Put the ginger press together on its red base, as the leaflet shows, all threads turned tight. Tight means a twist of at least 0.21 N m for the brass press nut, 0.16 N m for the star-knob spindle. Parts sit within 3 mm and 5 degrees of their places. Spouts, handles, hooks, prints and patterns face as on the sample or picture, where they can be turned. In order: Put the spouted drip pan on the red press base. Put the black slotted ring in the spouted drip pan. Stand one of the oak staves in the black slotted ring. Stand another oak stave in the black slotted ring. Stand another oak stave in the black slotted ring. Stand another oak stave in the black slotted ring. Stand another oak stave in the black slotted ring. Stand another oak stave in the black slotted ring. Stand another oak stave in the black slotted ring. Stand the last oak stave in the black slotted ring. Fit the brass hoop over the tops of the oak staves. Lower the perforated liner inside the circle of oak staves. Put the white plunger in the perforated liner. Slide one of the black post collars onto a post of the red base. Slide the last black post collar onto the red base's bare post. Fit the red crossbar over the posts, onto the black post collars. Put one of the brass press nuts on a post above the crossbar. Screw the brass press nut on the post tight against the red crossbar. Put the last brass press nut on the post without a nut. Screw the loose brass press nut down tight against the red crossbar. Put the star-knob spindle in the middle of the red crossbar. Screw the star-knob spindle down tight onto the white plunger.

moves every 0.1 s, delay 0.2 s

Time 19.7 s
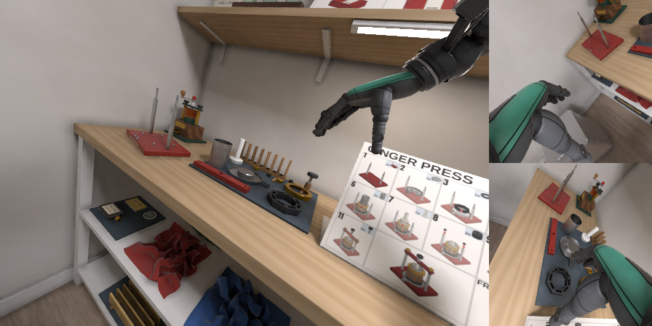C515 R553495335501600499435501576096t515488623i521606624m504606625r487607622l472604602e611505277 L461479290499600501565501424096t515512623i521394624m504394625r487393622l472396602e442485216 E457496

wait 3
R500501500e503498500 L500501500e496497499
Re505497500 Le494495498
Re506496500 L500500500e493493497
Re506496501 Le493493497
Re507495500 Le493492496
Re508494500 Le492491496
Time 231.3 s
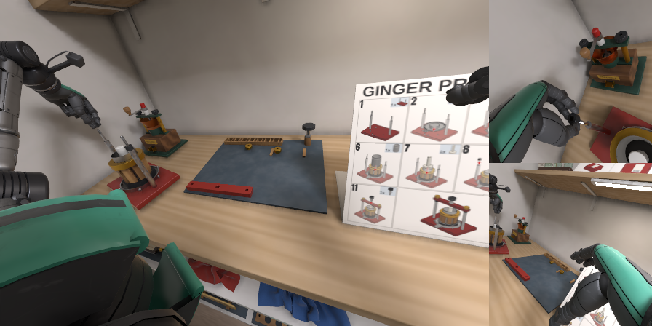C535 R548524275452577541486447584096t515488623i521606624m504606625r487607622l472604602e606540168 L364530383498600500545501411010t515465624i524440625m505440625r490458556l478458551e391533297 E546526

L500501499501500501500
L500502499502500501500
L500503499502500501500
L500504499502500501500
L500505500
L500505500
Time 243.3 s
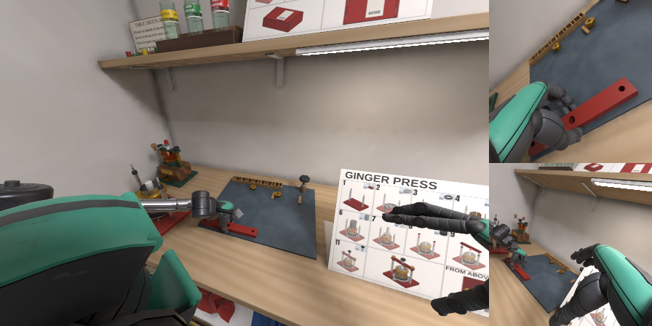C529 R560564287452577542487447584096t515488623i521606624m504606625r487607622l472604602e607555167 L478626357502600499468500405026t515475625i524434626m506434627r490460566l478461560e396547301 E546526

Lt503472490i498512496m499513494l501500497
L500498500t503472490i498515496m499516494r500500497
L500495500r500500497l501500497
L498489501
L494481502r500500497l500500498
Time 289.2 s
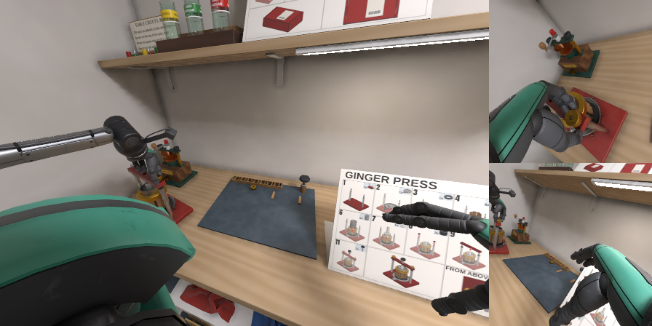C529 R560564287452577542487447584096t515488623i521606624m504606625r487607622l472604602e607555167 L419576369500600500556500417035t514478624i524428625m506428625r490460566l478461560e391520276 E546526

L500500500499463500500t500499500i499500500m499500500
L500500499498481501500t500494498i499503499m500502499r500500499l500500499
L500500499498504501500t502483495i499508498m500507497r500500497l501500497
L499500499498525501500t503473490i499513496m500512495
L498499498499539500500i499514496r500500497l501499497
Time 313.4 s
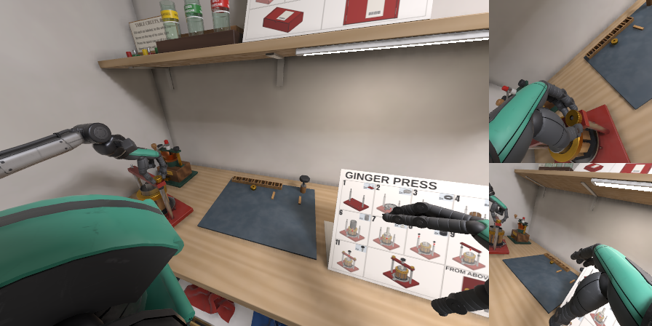C529 R560564287452577542487447584096t515488623i521606624m504606625r487607622l472604602e607555167 L419577369500600501450500414020t521470624i524434625m505436624r490460559l479461553e388535268 E546526

L501499499t494474490r500499499l500499499
hold
Lt493474490r499499499l500499499
L500500500500501500500
L500500500500507500500
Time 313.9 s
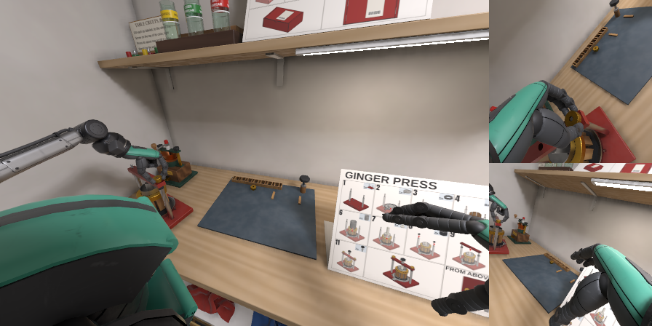C529 R560564287452577542487447584096t515488623i521606624m504606625r487607622l472604602e607555167 L419576369500600501438500421019t520469624i523436624m506435625r490459557l478459551e388536270 E546526

L500499500500513500500t493475490i499511497r500498499
L499500501500517500500
L499500501500518500500t492475490
L499499501500512500500
Lt489475489
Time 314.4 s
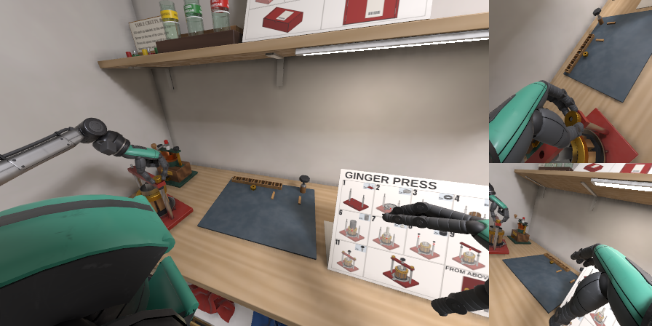C529 R560564287452577542487447584096t515488623i521606624m504606625r487607622l472604602e607555167 L419577369500600501423500436019t521469624i524435625m506435625r490457556l478458551e388539274 E546526

hold
L499500501t488476489m500512495
L499500502500502500500
L499499502500507500500t487476490
L499499502500514501500
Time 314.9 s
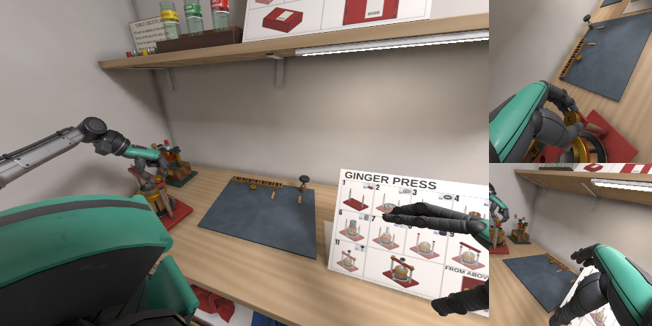C529 R560564287452577542487447584096t515488623i521606624m504606625r487607622l472604602e607555167 L419577369500600501420500440018t521468623i524437625m505434625r490457556l478458551e388539275 E546526

L499500502500517501500
L499499502500518500500t486477490i498508497m501513495
L499499502500512500500
hold
L498499505500501500500
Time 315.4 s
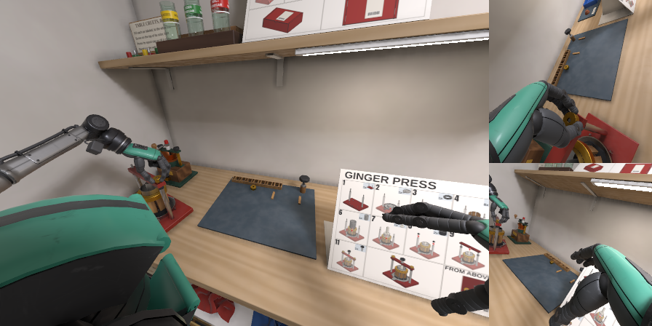C528 R560564287452577542487447584096t515488623i521606624m504606625r487607622l472604602e607555167 L419577369499600500408499461015t520467623i523440624m506434625r490457556l478458551e388541281 E546526

hold
Lt492482493i500503499m500512496
L498499506t495493498i500501500m500505499
Lt500501500i500499500m500499500
Lt499501500
Lt498501500i500498500m500498500
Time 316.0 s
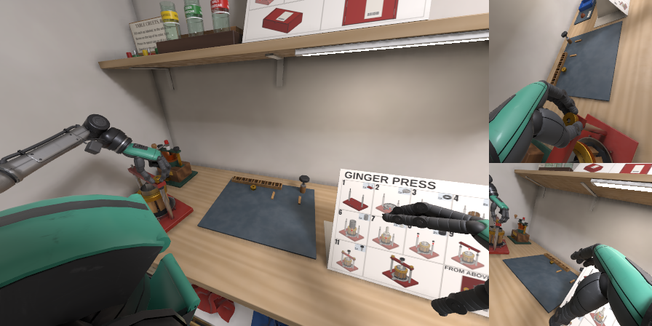C528 R560564287452577542487447584096t515488623i521606624m504606625r487607622l472604602e607555167 L419577369500600500407500462017t521468624i523439624m506433625r490457556l478458551e389541282 E546526

L498500503t497501500i500498500m500497500
Lt495505500i500495500m500495500r500501501l500500501
Lt493509500i499491501m500495500r500502504l500501504
Lt493509500i499490501m500497500r500501503l500501503
Lt496506500i500493501r500501506l501502505
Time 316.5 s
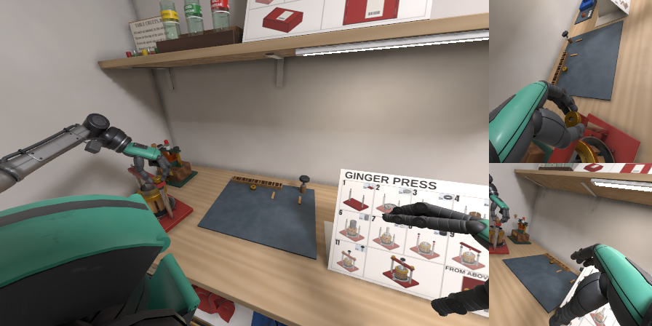C529 R560564287452577542487447584096t515488623i521606624m504606625r487607622l472604602e607555167 L419576369500600500407500462027t520473624i524433624m506429625r490458556l478459551e389541282 E546526

Lt499502500i500499500l500500503
L500497499r500500504l500500503
L500494500t500499500i500502500r500500502l500500502
L501492501500498500500r500500502
L503491501500495500500t500502500i501498500m500498500
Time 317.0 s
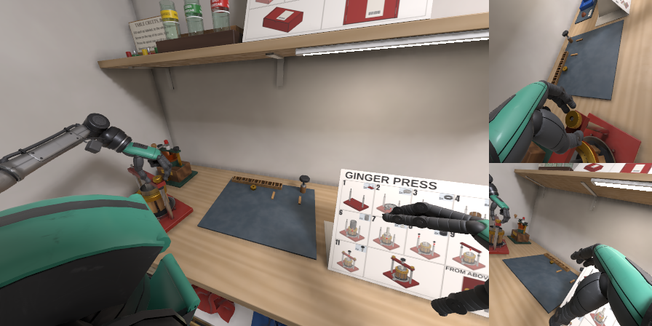C529 R560564287452577542487447584096t515488623i521606624m504606625r487607622l472604602e607555167 L419576369499600500407499462039t515480624i523427625m506427625r490459563l478460557e389540282 E546526

L504492501500491500500r500500502l501500501
L505493502500488500500i500498500r500501501
L506495504500484500500r500501501e499499494
L508497504500482500500l500501501
L509499504500482500500
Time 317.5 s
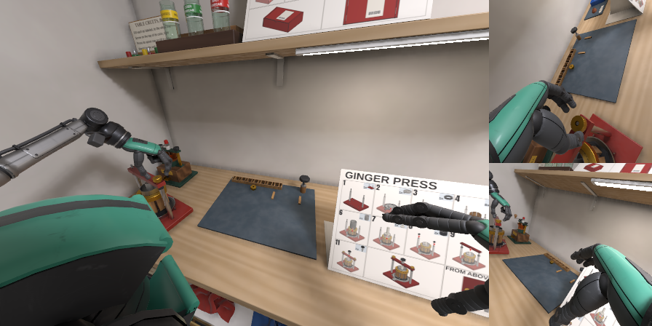C529 R560564287452577542487447584096t515488623i521606624m504606625r487607622l472604602e607555167 L421572370499600500414499449042t515482624i524425625m506425625r490459566l479460559e388539280 E546526

L508499504500482500500
L508500504500481500500
L508500504500481500500
L510501505500481500500
L512502507500481500500
